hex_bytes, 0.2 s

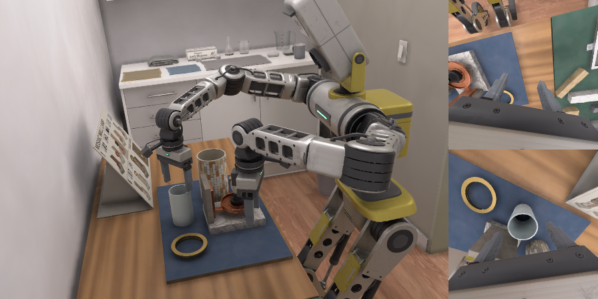R -191 597 1089, 0 100 0, -75 0 66, 90. L 27 558 842, 0 100 0, -24 0 -97, 62. Base. Camera 1551, -3 42 91, 100 8 0

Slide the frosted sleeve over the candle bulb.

7FF7FC8308008008002EF800800800800800800704800800800
